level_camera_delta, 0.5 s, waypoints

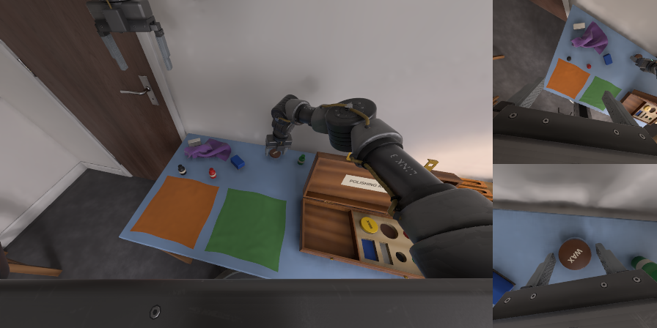R 146 617 561, -1 99 15, 100 0 7, 77. L -266 176 475, 0 100 0, 100 0 0, 110. Base. Head 0 52. Camera 645, 0 78 62, 100 0 0

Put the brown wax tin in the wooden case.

R500500500500500500497 L500500500 B500500500 E504499
